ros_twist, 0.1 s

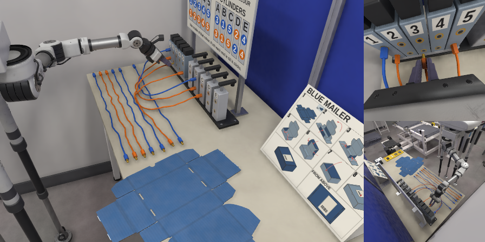R 850 386 78, 70 8 -71, 10 -100 -1, 14. Base. Camera 447 -968 847, 26 73 -63, 94 -33 0

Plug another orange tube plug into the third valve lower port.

twist: {linear: {x: 0.010, y: -0.003, z: -0.039}, angular: {x: -0.01, y: 0.00, z: -0.11}}
gripper: {position: 0.000}
cmd_vel: {linear: {x: 0.000, y: 0.000}, angular: {z: 0.00}}
